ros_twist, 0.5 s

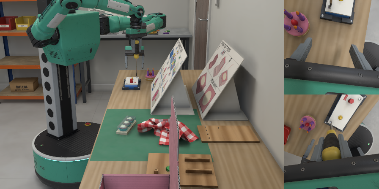R 527 53 190, 0 -1 -100, -25 -97 1, 29. L 452 126 69, 29 -40 -87, -81 -59 0, 85. Base. Camera 1686 -1381 582, -58 74 -34, 79 61 -1

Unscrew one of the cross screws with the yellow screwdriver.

right_twist: {linear: {x: -0.005, y: 0.001, z: 0.000}, angular: {x: 0.00, y: -0.01, z: -1.94}}
right_gripper: {position: 0.001}
left_twist: {linear: {x: 0.000, y: 0.000, z: 0.000}, angular: {x: 0.00, y: 0.00, z: 0.00}}
left_gripper: {position: 0.085}
cmd_vel: {linear: {x: 0.000, y: 0.000}, angular: {z: 0.000}}
